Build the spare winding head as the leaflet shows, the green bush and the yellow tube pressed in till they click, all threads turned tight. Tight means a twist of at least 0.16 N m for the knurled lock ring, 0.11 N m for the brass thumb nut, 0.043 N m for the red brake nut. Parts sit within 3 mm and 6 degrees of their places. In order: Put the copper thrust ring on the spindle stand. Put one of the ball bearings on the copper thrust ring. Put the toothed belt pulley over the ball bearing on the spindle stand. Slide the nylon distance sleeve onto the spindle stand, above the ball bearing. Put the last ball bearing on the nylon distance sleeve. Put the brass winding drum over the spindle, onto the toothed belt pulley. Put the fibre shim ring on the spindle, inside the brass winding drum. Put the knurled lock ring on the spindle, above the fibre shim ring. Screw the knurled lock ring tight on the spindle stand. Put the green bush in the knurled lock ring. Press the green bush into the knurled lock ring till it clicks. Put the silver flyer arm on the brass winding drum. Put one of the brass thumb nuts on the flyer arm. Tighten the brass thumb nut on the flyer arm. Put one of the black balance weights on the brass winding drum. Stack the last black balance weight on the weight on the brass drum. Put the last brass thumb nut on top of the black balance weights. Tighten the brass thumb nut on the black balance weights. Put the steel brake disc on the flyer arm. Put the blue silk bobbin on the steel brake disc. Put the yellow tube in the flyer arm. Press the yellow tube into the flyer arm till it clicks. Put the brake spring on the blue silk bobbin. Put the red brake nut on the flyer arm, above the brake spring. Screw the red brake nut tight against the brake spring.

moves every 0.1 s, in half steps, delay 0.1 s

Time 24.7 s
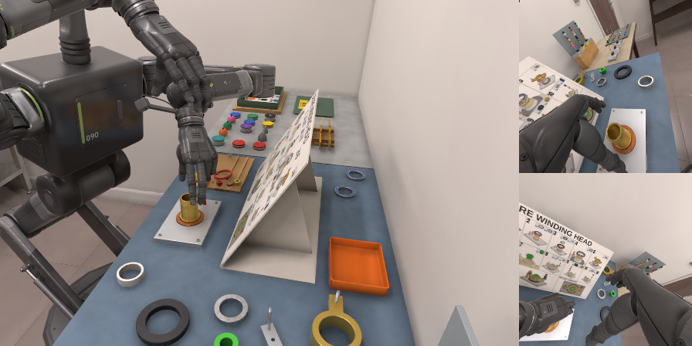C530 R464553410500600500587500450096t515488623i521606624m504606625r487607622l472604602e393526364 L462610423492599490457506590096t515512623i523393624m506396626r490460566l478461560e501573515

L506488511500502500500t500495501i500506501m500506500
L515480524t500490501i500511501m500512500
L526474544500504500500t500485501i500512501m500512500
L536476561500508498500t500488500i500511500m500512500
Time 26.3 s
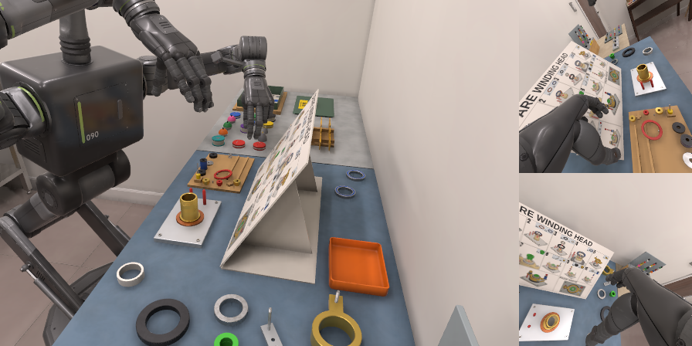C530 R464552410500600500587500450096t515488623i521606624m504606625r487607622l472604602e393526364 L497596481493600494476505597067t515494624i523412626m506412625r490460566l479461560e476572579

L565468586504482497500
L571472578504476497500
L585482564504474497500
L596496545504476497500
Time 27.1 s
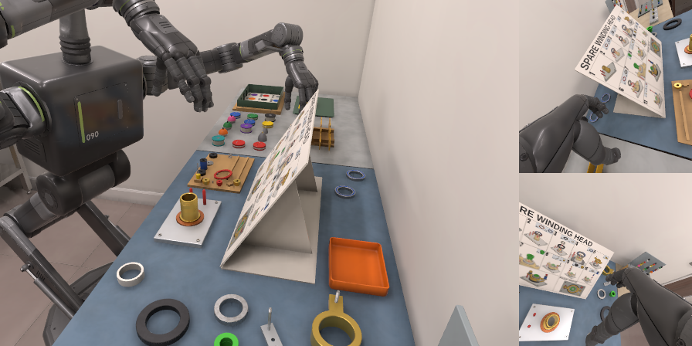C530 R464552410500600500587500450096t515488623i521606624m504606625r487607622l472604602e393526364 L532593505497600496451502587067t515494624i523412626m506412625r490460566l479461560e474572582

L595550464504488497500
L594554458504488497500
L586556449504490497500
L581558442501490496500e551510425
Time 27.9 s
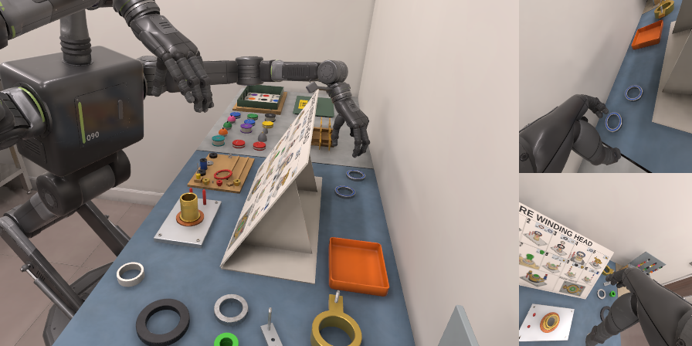C530 R464553410500600500587500450096t515488623i521606624m504606625r487607622l472604602e393526364 L568615488499600499439500579067t515494624i523412626m506412625r490460566l479461560e494576554

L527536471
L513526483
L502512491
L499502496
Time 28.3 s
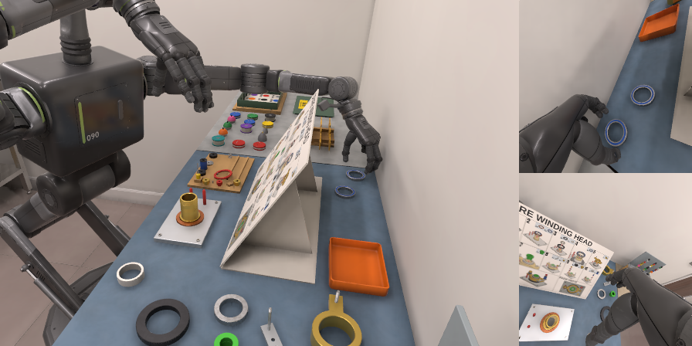C530 R464553410500600500587500450096t515488623i521606624m504606625r487607622l472604602e393526364 L575624482499600500437500577067t515494624i523412626m506412625r490460566l479461560e497580545

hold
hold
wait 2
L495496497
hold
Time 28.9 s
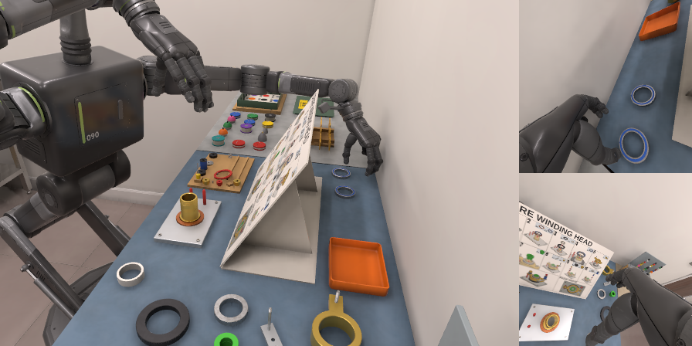C530 R464552410500600500587500450096t515488623i521606624m504606625r487607622l472604602e393526364 L576624482500600500437500577067t515494624i523412626m506412625r490460566l479461560e497580544

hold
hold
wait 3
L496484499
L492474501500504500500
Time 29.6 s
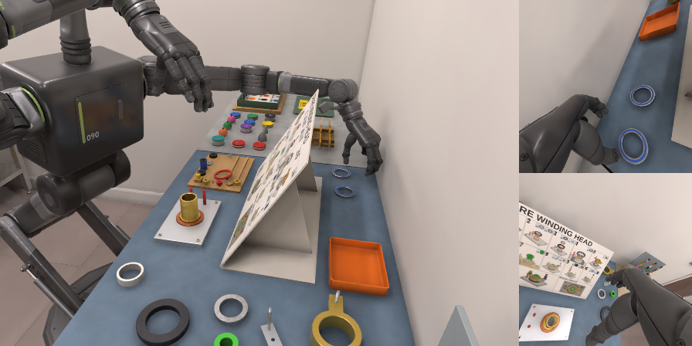C530 R464552410500600500587500450096t515488623i521606624m504606625r487607622l472604602e393526364 L575624481500600500437500577067t515494624i523412626m506412625r490460566l479461560e497580544

L482472503500510498500
L471480507500518500500
L463488509500524500500
L461496509500526500500
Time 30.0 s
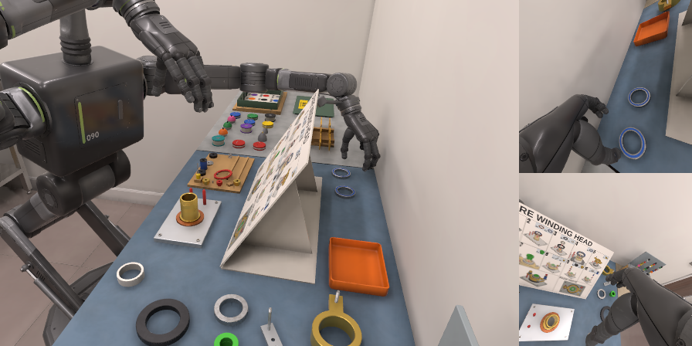C530 R464552410500600500587500450096t515488623i521606624m504606625r487607622l472604602e393526364 L572620482500600500442500581067t515494624i523412626m506412625r490460566l479461560e497579547

L463506507500524500500
L471512505500520500500
L480518504500512500500
L490516502
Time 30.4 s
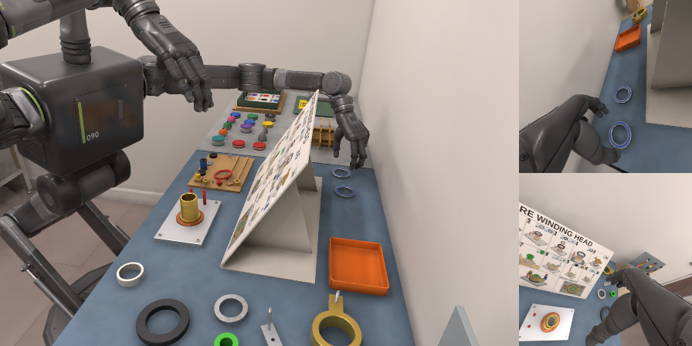C530 R464552410500600500587500450096t515488623i521606624m504606625r487607622l472604602e393526364 L566621484500600500456500590067t515494624i523412626m506412625r490460566l479461560e495580552

L496510501
hold
hold
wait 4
L496508499
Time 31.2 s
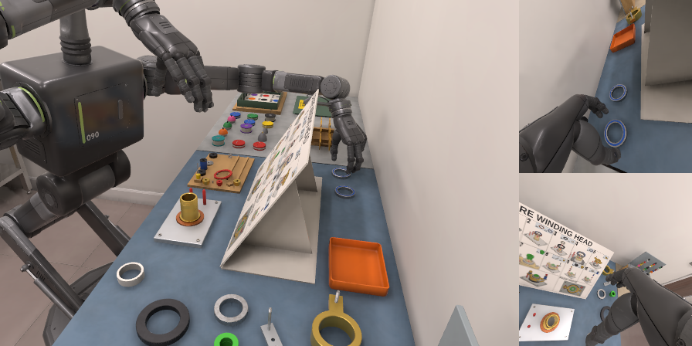C530 R464552410500600500587500450096t515488623i521606624m504606625r487607622l472604602e393526364 L565624484500600500458500591067t515494624i523412626m506412625r490460566l479461560e494582552

L496520499e498502502
L496528501498500498500
L498526500
L498520500
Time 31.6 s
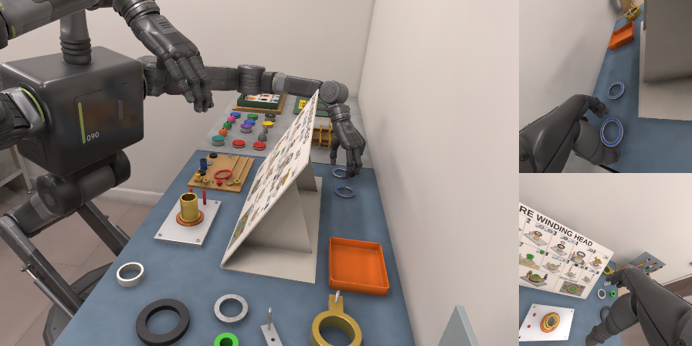C530 R464553410500600500587500450096t515488623i521606624m504606625r487607622l472604602e393526364 L565628484500600499458501591067t515494624i523412626m506412625r490460566l479461560e494582553

L498512498
L496504499
hold
hold
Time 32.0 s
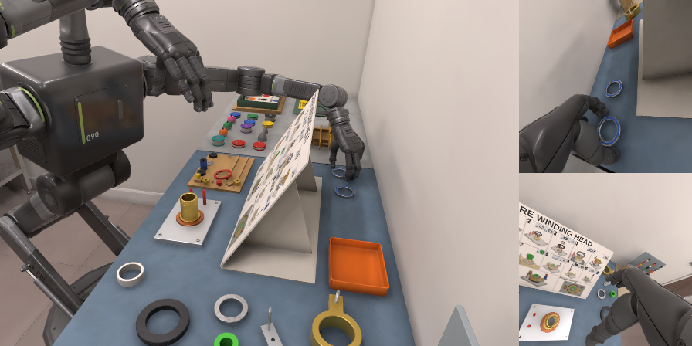C530 R464552410500600500587500450096t515488623i521606624m504606625r487607622l472604602e393526364 L565631484501600498458502591067t514495624i523412626m506412625r490460566l479461560e494584553

L498504500t501497500i500502500m500503500
Lt501495500i500504500m500505500
Li500504500m500505500
Lt500494500i500504500m500505500
Li500504500m500505500
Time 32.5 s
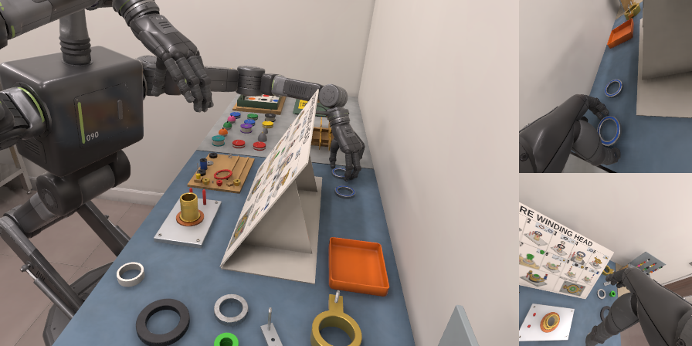C530 R464552410500600500587500450096t515488623i521606624m504606625r487607622l472604602e393526364 L565631485500600499458501591063t515494624i523416626m506416625r490460566l479461560e494584553

Li500505500m500505500
Li500505500m500505500
Lt500494500i500505500m500505500
Li500505500m500505500
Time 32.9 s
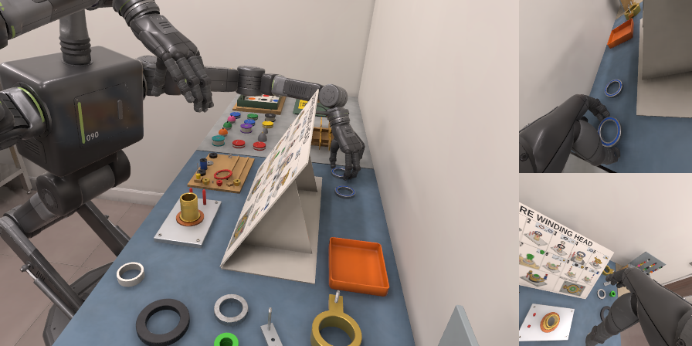C530 R464553410500600500587500450096t515488623i521606624m504606625r487607622l472604602e393526364 L565631484501600499458501591056t515493624i523421626m506421625r490460566l479461560e494584553

Lt500494500i500505500m500505500
Lt500494500i500506500m500505500
Lt501498501i500501500m500501500
Lt501493500i500502499m500502499r500500499l500500499
Lt501488500i500504499m500504499r500500497l500500497
hold
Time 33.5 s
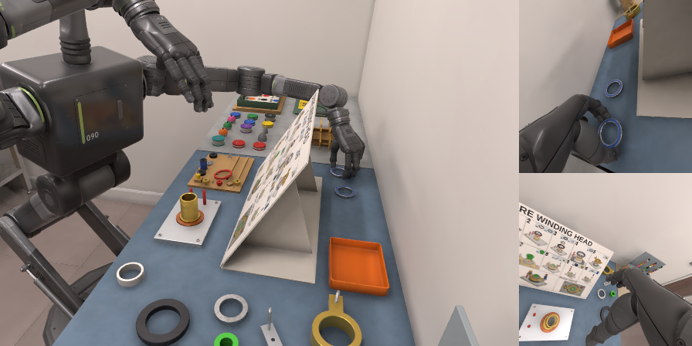C530 R464552410500600500587500450096t515488623i521606624m504606625r487607622l472604602e393526364 L565631484501600499458502591051t515492624i524426625m506426625r490460566l479461559e494584553

Li499505499r500500497l501500497
Lr500500497
Lr500500497l501499498
Lr500500497l500500498
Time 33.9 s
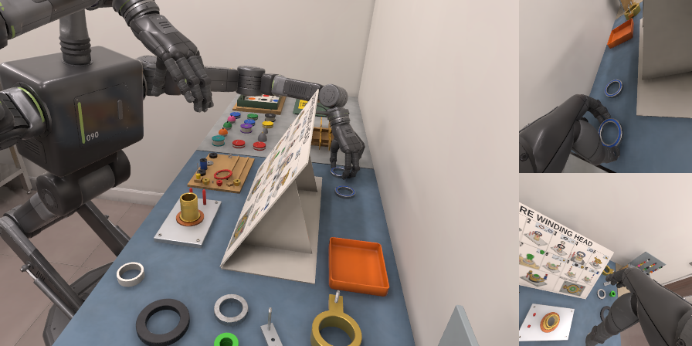C530 R464552410500600500587500450096t515488623i521606624m504606625r487607622l472604602e393526364 L565631484500600499458501591050t514491624i523427625m506426625r490460562l479461556e494584553

hold
L496500499r500499497l500500498
L496496499
L496488501
L494478503500502500500r499499498l500499499
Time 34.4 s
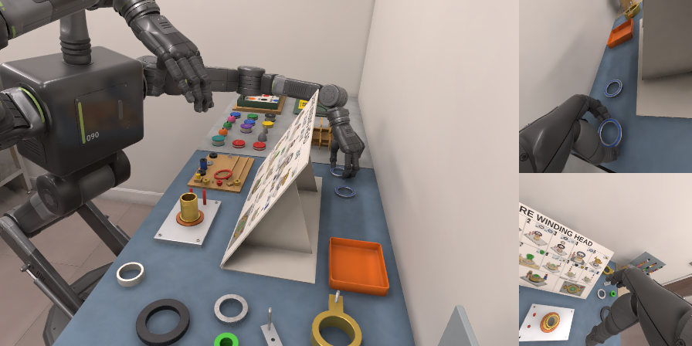C530 R464553410500600500587500450096t515488623i521606624m504606625r487607622l472604602e393526364 L564630484500600499458501591050t514491625i523426625m506426625r490459558l479460553e494584553

L489470506
L480466512500504498500
L473464519500506500500r500498499l500499499
L466460527500508500500
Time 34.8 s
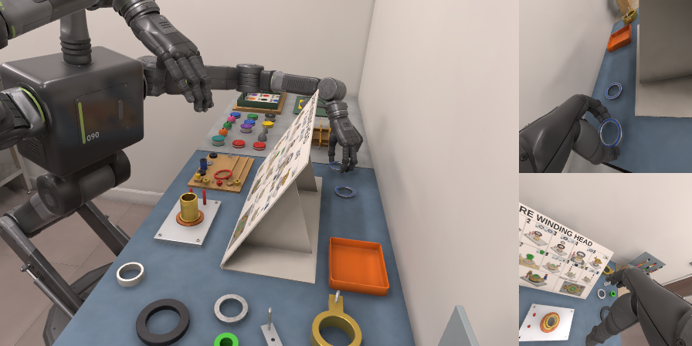C530 R464552410500600500587500450096t515488623i521606624m504606625r487607622l472604602e393526364 L562625486501600499460501592050t515491625i523426625m506426626r490458556l478459552e493582555

L461458530500510500500
L455456533500510500500
L445454535500510500500
L438450536500510500500
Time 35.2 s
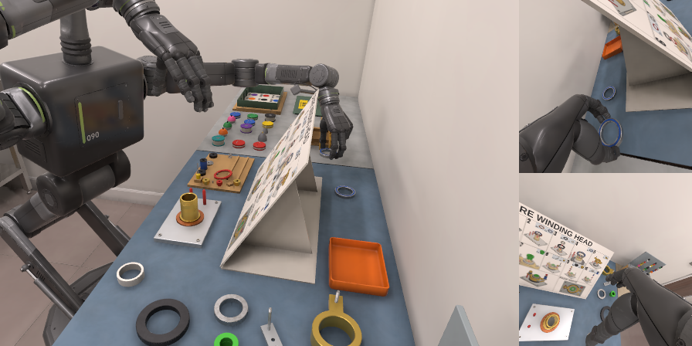C530 R464552410500600500587500450096t515488623i521606624m504606625r487607622l472604602e393526364 L554617493501600499466501594050t515491625i523426625m506426626r490457556l478458551e489580563

L429448536500510502500
L421446533500508502500e457476553
L411448527500506502500
L406448521
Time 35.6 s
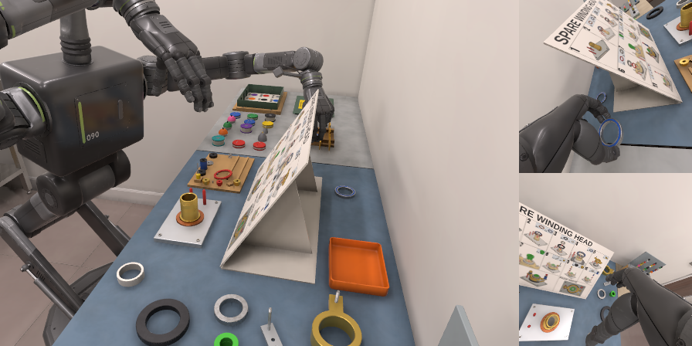C530 R464552410500600500587500450096t515488623i521606624m504606625r487607622l472604602e393526364 L540607500501600499472501596050t515491625i523426625m506426626r490457556l478458551e481576574

L405454512
L404456499
L407462479
L416472453500502502500
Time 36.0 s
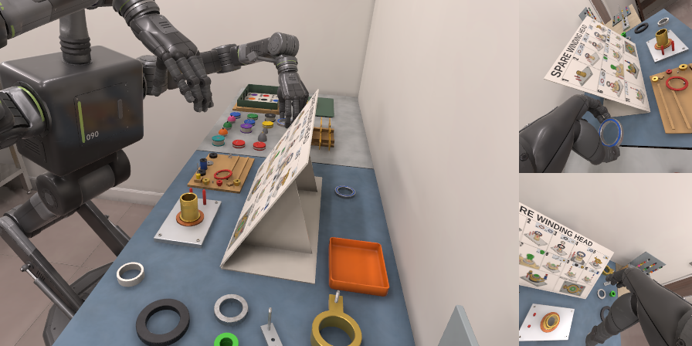C530 R464552410500600500587500450096t515488623i521606624m504606625r487607622l472604602e393526364 L520598502501600499473501596050t515491625i523426625m506426626r490457556l478458551e471573584

L426484432
L436492418500500500500
L439498412500496500500
L438502410500494500500e548498454
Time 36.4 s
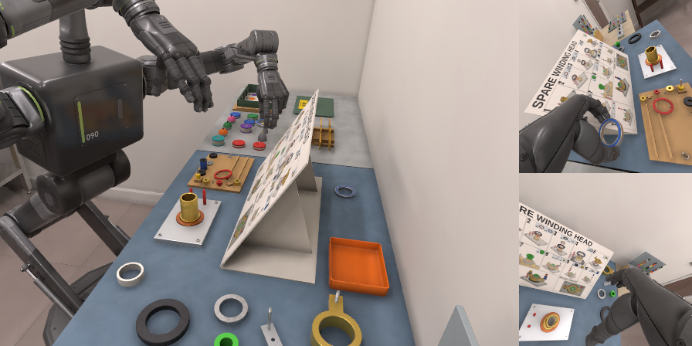C530 R464553410500600500587500450096t515488623i521606624m504606625r487607622l472604602e393526364 L505595488501600499473501596050t515491625i523426625m506426626r490457556l478458551e474572582

L437504412500494500500e551494446
L437504412500494500500e553490437
L439506414500492500500e556494427
L439508414500492500500e556494416
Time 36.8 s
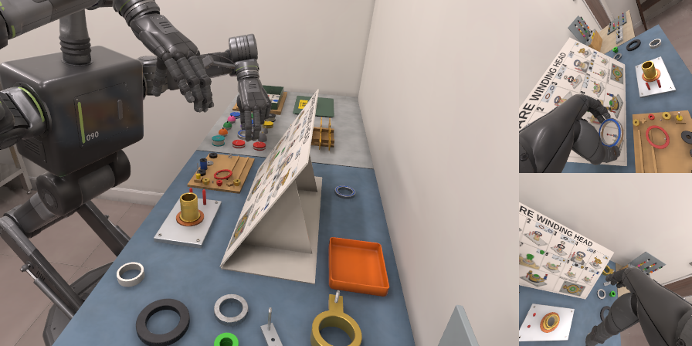C530 R464552410500600500587500450096t515488623i521606624m504606625r487607622l472604602e393526364 L493597470500600500469500595050t515491625i523426625m506426626r490457556l478458551e484571570

L439510412500492502500
L441512411500492500500
L443514413500492500500
L444516415498494500500
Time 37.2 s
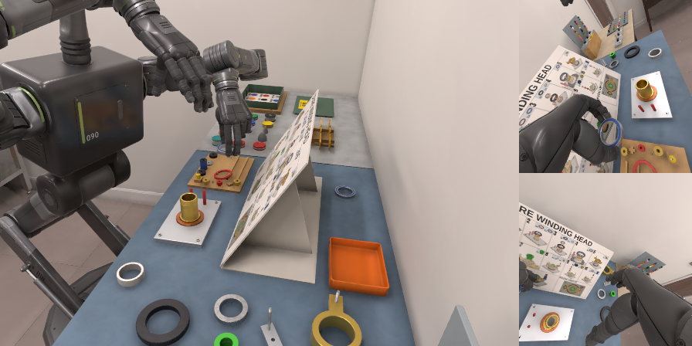C530 R464552410500600500587500450096t515488623i521606624m504606625r487607622l472604602e393526364 L481599452500600500464500593050t515491625i523426625m506426626r490457556l478458551e495570551

L449516420498496500500
L454518427500496500500
L459518434500496500500e508494409
L464518439500496500500
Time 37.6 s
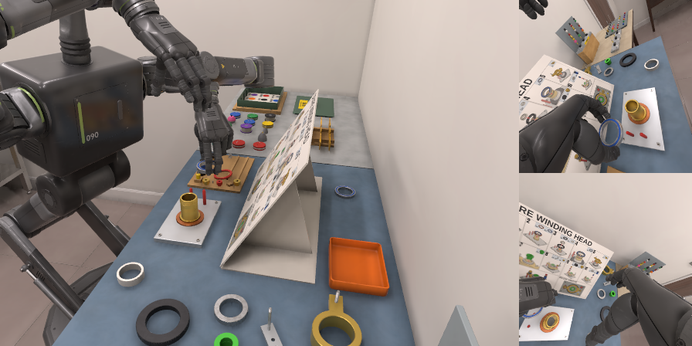C530 R464552410500600500587500450096t515488623i521606624m504606625r487607622l472604602e393526364 L471603436500600500461500592050t515491625i523426625m506426626r490457556l478458551e501570529

L470514447
L471516454500498500500
L477516462
L480514469498498498500
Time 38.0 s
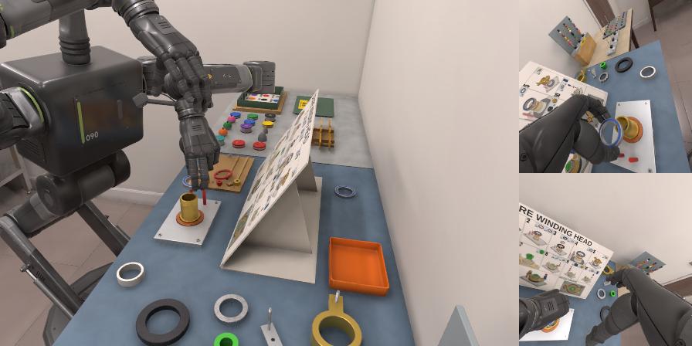C530 R464553410500600500587500450096t515488623i521606624m504606625r487607622l472604602e393526364 L464607426500600501459499591050t515491625i523426625m506426626r490457556l478458551e501570513

L486512478
L489512486t500489499
L493510493500498500500
hold
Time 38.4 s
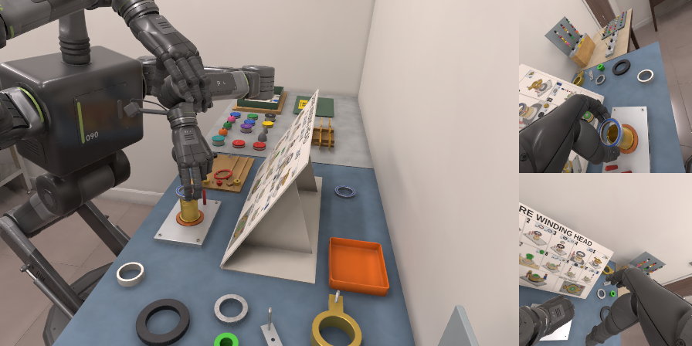C530 R464553409500600500587500450096t515488623i521606624m504606625r487607622l472604602e393526364 L462610421500600500458500591050t515491624i523426625m506426626r490457556l478458551e500572507

L498500502500500500500
L500498502
hold
hold
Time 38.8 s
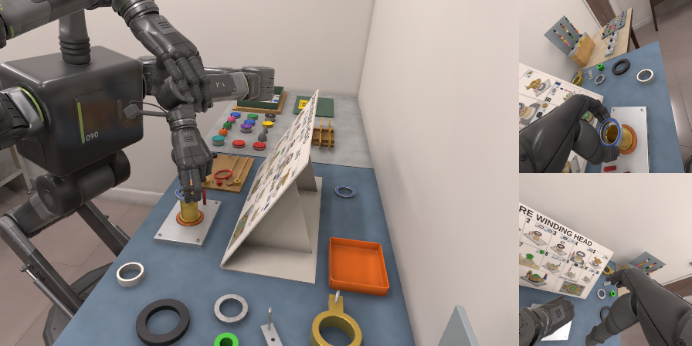C530 R464552410500600500587500450096t515488623i521606624m504606625r487607622l472604602e393526364 L462611421500600500458500591050t514490624i523426625m506426626r490457556l478458551e500572506

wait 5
L499498504
hold
hold
hold
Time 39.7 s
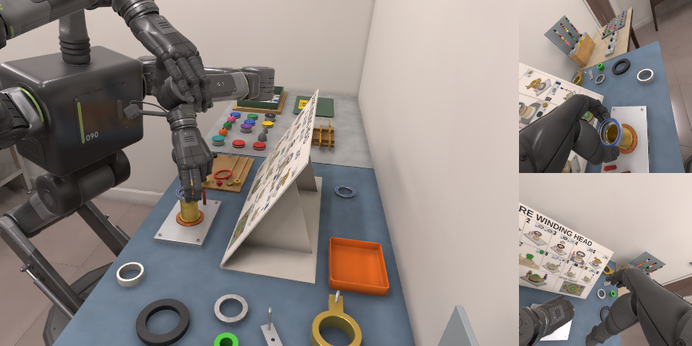C530 R464553410500600500587500450096t515488623i521606624m504606625r487607622l472604602e393526364 L462611421500600500458500591050t514490624i523426625m506426626r490457556l478458551e500572506

L500498502
L501500504
L501504504
L499506504
L498508502
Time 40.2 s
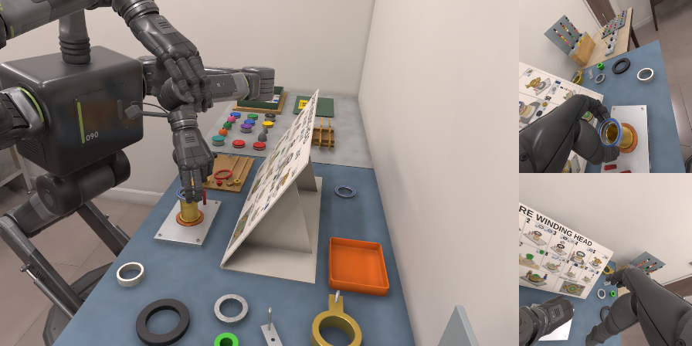C530 R464553409500600500587500450096t515488623i521606624m504606625r487607622l472604602e393526364 L462612422500600500458500591050t514490624i523426625m506426626r490457556l478458551e500573507

L498508500
L498510500
L498510502
L498510502
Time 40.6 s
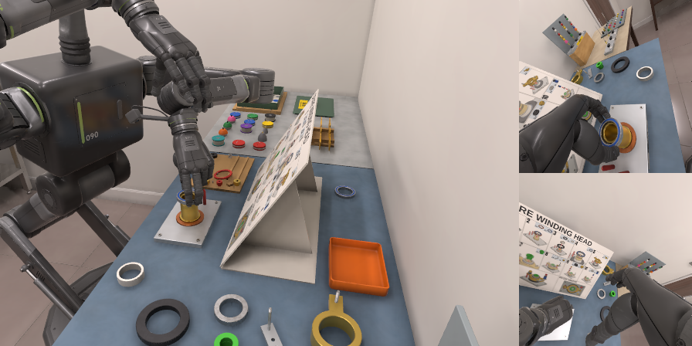C530 R464553409500600500587500450096t515488623i521606624m504606625r487607622l472604602e393526364 L462614422500600500458500591050t514490624i524426625m506425626r490457556l478458551e500574507

L500508502
L500508502t500490499m500505498
L500510502
L498510502
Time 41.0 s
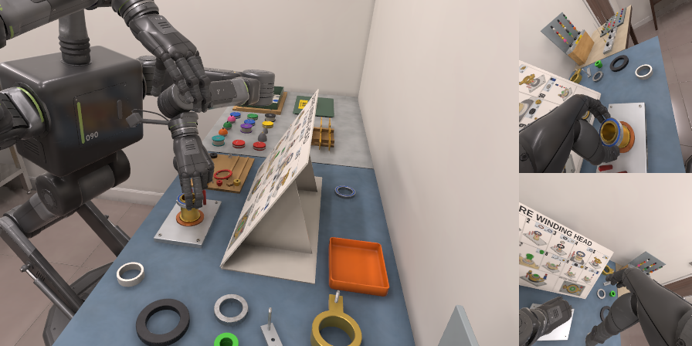C530 R464552409500600500587500450096t515488623i521606624m504606625r487607622l472604602e393526364 L462616422500600500458500591050t515490624i524426625m506426625r490457556l478458551e500576507

L498510502
L498510502
L500510502
L500508502
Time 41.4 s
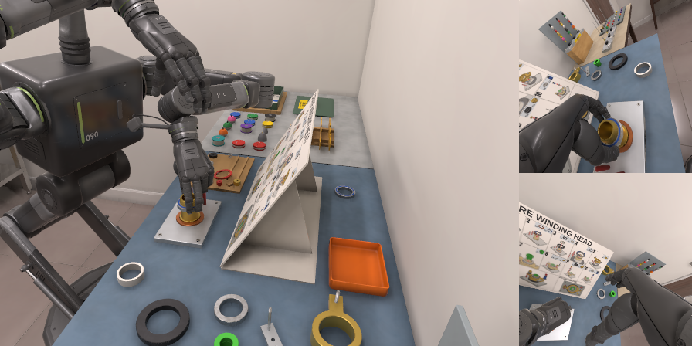C530 R464553409500600500587500450096t515488623i521606624m504606625r487607622l472604602e393526364 L462619422500600500458500591050t515490624i524426625m506426625r490457556l478458551e500577507

L500508502
L498508502
L498510502e500500500
L498510502
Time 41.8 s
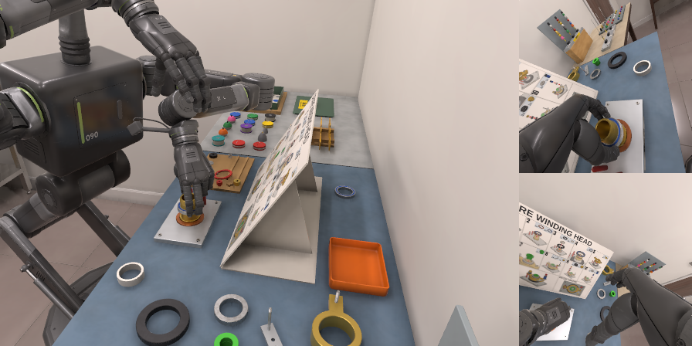C530 R464553409500600500587500450096t515488623i521606624m504606625r487607622l472604602e393526364 L462621422500600500458500591050t515490624i524426625m506426625r490457556l478458551e500579507

L500510502
L500508502
L500508502
L498510502
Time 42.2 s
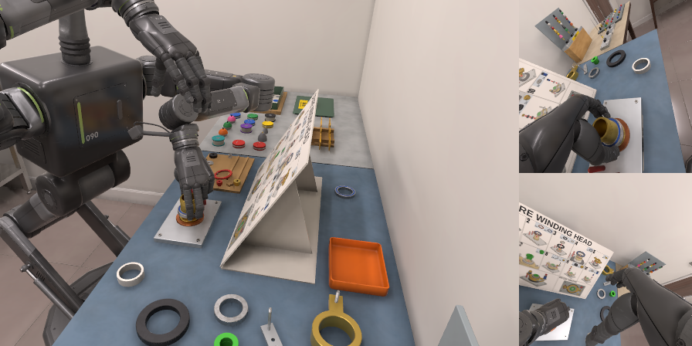C530 R464552409500600500587500450096t515488623i521606624m504606625r487607622l472604602e393526364 L462623422500600500458500591050t515490624i524426625m506426625r490457556l478458551e500579508

L498510502
L498510502
hold
L500500502
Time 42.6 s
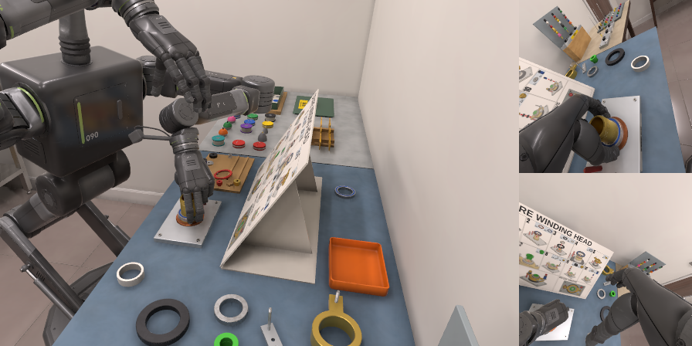C530 R464553409500600500587500450096t515488623i521606624m504606625r487607622l472604602e393526364 L462626422500600500458500591050t515490624i524426625m506426625r490457556l478458551e500581508

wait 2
Lt500495500i500503500m500502500
Lt500499500i500500501m500501500
Lt500501500i500499500m500499500
Lt500502500i500498500m500498500
Lt500502500i500498499m500497500
Lt500503500i500497500m500497500
Lt500504500i500491500m500491500r500502504l500501503
Lt500501500r500501503
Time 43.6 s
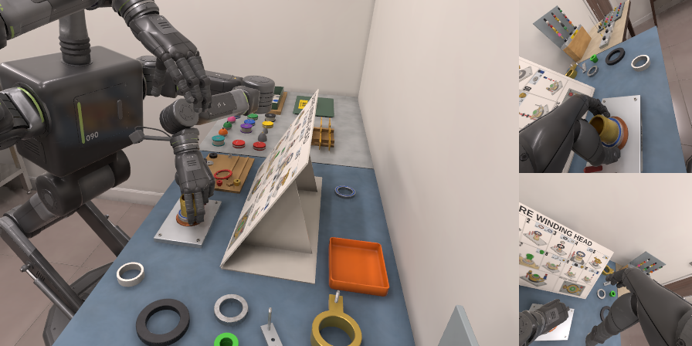C530 R464553410500600500587500450096t515488623i521606624m504606625r487607622l472604602e393526364 L462626422500600500458500591056t515494624i524423625m506422625r490457556l478458551e500581508

Lt500498500r500502507l501502506
Lt500497500r500501504l500501503
Lr500500504l500500503
Lr500500502l500500502
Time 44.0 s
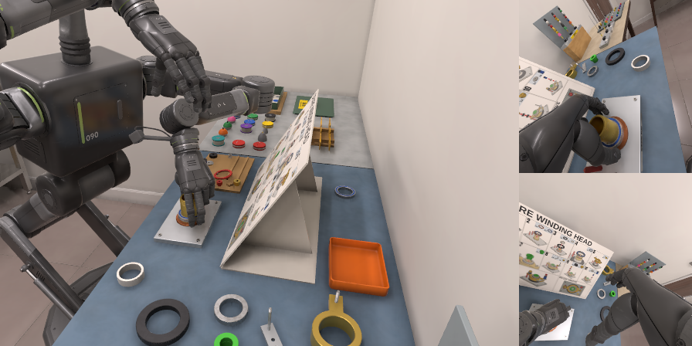C530 R464553410500600500587500450096t515488623i521606624m504606625r487607622l472604602e393526364 L462626422500600500458500591064t515494624i524415625m506415625r490459562l478460556e500581508

Lr500500502
Lr500500502l501500501
Lr500500502l501500501
Lr500501501
Rr500499500 Ll500501501
Ri501500500m501500500r500480501l501492504
Ri502500500m502500500r501448487l503463506
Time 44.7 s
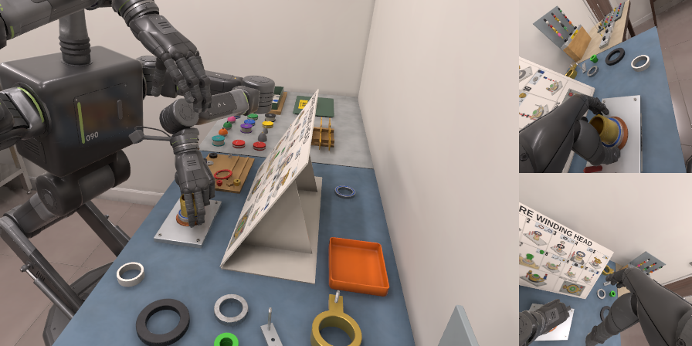C530 R464553409500600500587500450096t515488623i521606624m504606625r487605622l472604602e393526364 L462626422500600500458500591063t515493624i524415625m506414625r490460566l479461559e500581508

Ri502500500r502438457l507439486
Rr502461448l506449460
Rr502488463l504476456
Rr501499488l500497472
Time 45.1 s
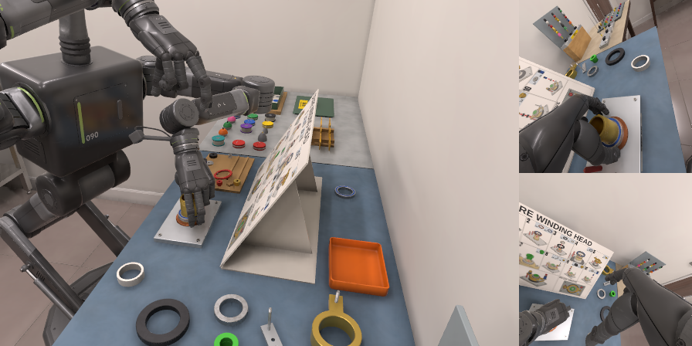C530 R464553410500600500587500450096t515488623i523605624m506606625r490540575l479539578e393526364 L462626422500600500458500591063t515493624i524415625m506414625r490460566l478461560e500581508

Rr500500498l500500492
R498498500t500502501i500498501m500498500r500500497l500500496 L498496500
R498502490500496500500t500505501i500496501 L498482500
R498508478500490500500t500502501i500498501 L498464502
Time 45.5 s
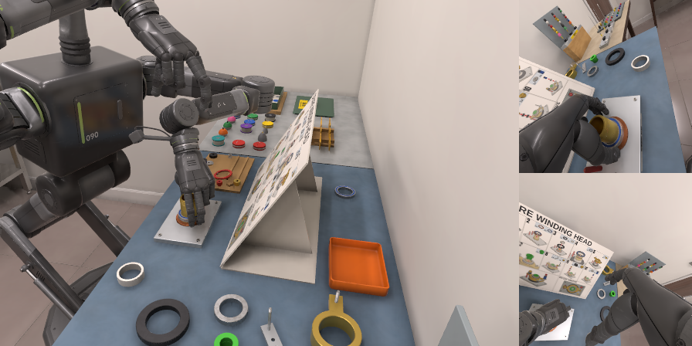C530 R464553409500600500587500451096t515489623i523604625m506605625r490540568l479539561e393526364 L462625422500600500458500591063t515493624i524415625m506414625r490460566l478461560e500581508

R495528464500486500500 L501442506
R496548454500482500500 L504424511
R497570442500478500500 L510404523e502440522
R496582434500474498500 L517398536e503438540
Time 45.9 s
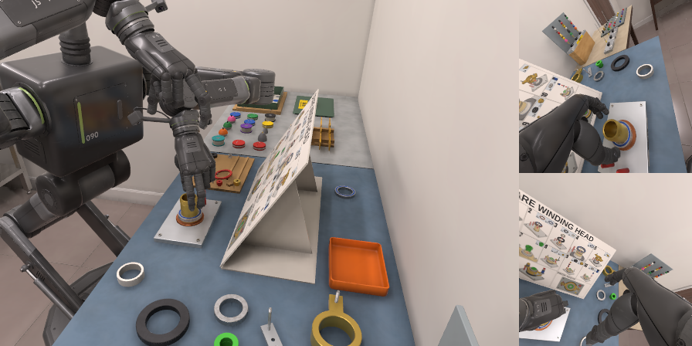C530 R464560401499600500592501461096t515490624i523603625m506605625r490540566l478539559e389532357 L463613423500600500458500591063t515493624i524415625m506414625r490460566l478461560e500575508

R495588430500472498500 L531408557e502450567
R495588430500472500500 L541430578
R497586429500472500500 L550448594
R497588431500472500500e442564474 L554462602
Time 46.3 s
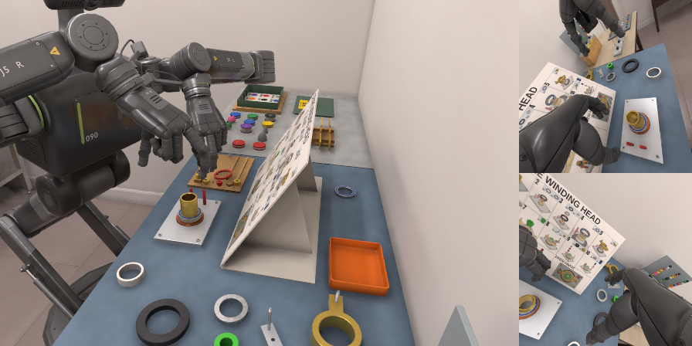C530 R463578386500600500598500480096t515490624i523603625m506605625r490540566l478539559e379549347 L470596435500600500458501591063t515493624i524415625m506414625r490460566l478461560e501565521

R495588432500472500500 L554470602
R495586430500472498500 L554470602
R495586430500472498500 L553472600
R497588427500472500500 L555470602
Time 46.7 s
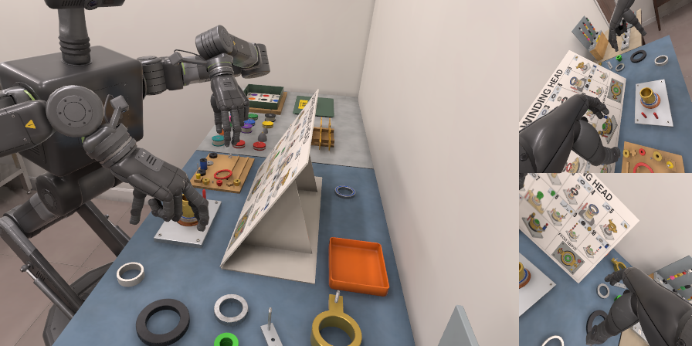C530 R462597372500600500600500500096t515490624i523603625m506604625r490540566l478539559e367561343 L482589456500600499458501591063t515493624i524415625m506414625r490460566l478461560e496566547

R497586429498472500500 L555470602
R496582434498474498500 L554470602
R496572446500478498500e492522499 L553472600502498500500
R497560460500484500500 L550472594
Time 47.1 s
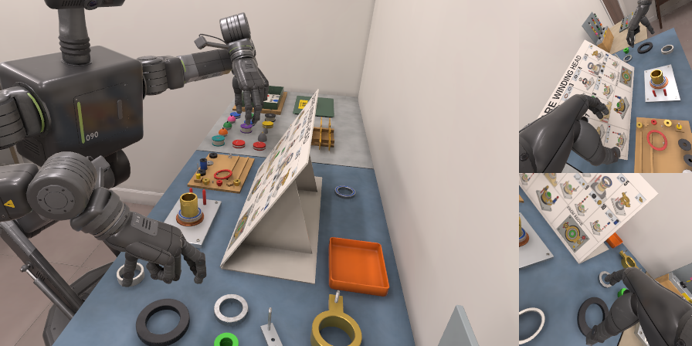C530 R462615357500600500598500519096t515490624i523603625m506604625r490540566l478539559e361570342 L493584477500600499458501591063t515493624i524415625m506414625r490460566l478461560e486569568

R499544474498490500500 L544476583
R497532486498494500500 L537480566500500500500
L525486546
R498502498 L516488532
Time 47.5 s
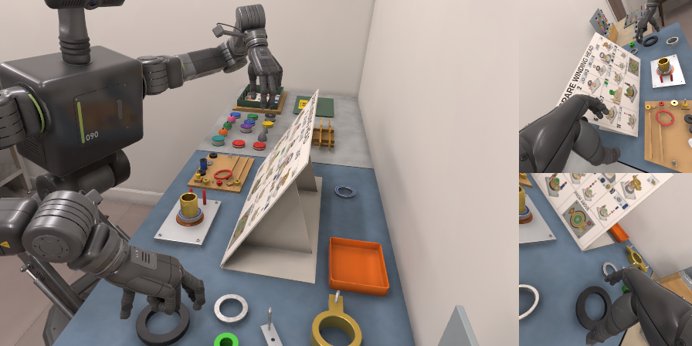C530 R461624352500600500597500525096t515490624i523603625m506604625r490540566l478539559e361573342 L503579492500600500457500590063t515493624i524415625m506414625r490460566l478461560e476570579

L505494517
hold
R498498502 L498498500
hold
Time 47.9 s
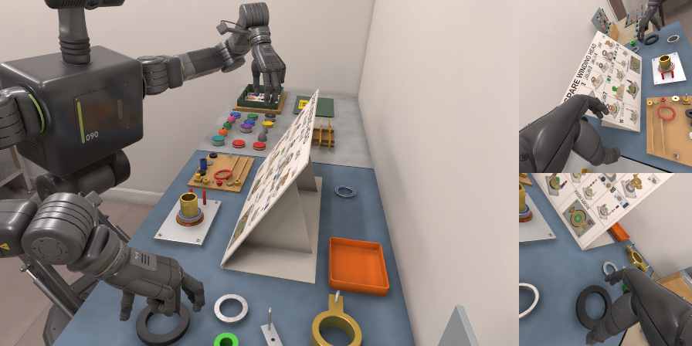C530 R461624352500600500597500525096t515490624i523603625m506604625r490540566l478539559e361574342 L504579496500600500457500590063t515493624i524415625m506414625r490460566l478461560e474570581

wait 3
R498496500
R498494500
hold
hold
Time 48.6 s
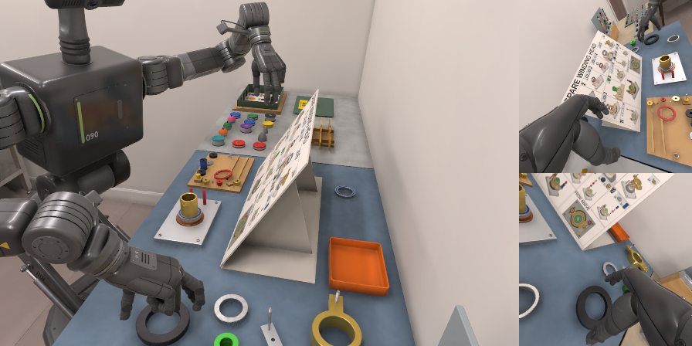C530 R461624352500600500597500525096t515490624i523603625m506604625r490540566l478539559e361573342 L504578495500600500457500590063t515493624i524415625m506414625r490460566l478461560e474570581

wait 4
R498508500
R498520500
R498526498
R498524500
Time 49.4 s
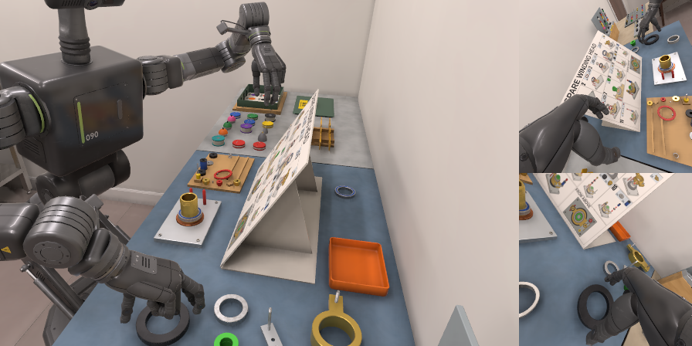C530 R461626352500600500597500525096t515490624i523603625m506604625r490540566l478539559e361574342 L504578495500600500457500590063t515493624i524415625m506414625r490460566l478461560e474570581

R498520500
R498512500
R498506500
hold
